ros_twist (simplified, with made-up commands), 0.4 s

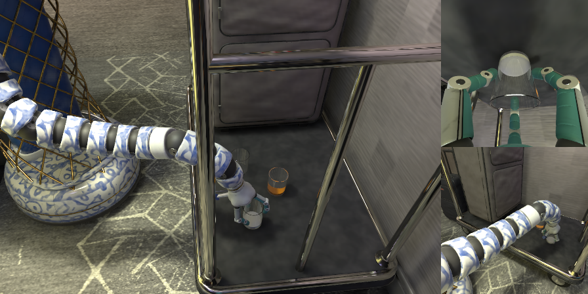R 877 138 303, 34 22 -91, -4 98 22, 66, tips 0 -40 146, 36 20 146, -36 21 146. Camera 1207 -490 1307, -43 57 -70, 80 60 0

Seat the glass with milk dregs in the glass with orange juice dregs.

twist: {linear: {x: -0.004, y: 0.031, z: 0.164}, angular: {x: 0.01, y: -0.03, z: 0.00}}
gripper: {position: 0.051}
thumb: {thumb_x: 0.000, thumb_y: 0.000, thumb_z: 0.000}
index: {index_x: 0.000, index_y: 0.000, index_z: 0.000}
middle: {middle_x: 0.000, middle_y: 0.000, middle_z: 0.000}
